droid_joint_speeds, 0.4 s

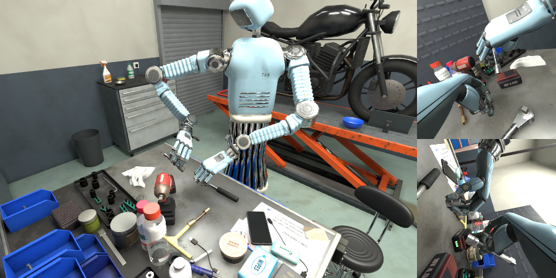R joints -15 79 -56 123 -62 -64 88, 311 -381 157, 37 -57 -74, 93 28 24, 8, tips 17 74 127, 25 98 127, 6 99 128, -12 102 122, -27 96 106. L joints 53 10 -91 81 -154 25 -126, 335 -256 86, -23 -12 -97, -49 87 0, 14, tips 16 -75 127, 25 -104 127, 6 -107 127, -11 -99 123, -28 -101 106. Torso joints 657. Camera 1131 -254 702, -89 2 -46, 2 100 -1

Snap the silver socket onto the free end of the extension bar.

[-0.06, -0.18, -0.18, 0.08, -0.42, -0.13, -0.71, 1.00, 0.000, 0.005, -0.001, 0.000, 0.000, 0.000, 0.001, -0.003, -0.003, 0.000, 0.000, 0.000, 0.000, -0.004, 0.000, -0.20, -0.03, 0.14, -0.03, -0.25, 0.14, 0.11, 1.00, 0.000, 0.000, 0.000, 0.000, 0.000, 0.000, 0.000, 0.000, 0.000, 0.000, 0.000, 0.000, 0.000, 0.000, 0.000, 0.000]
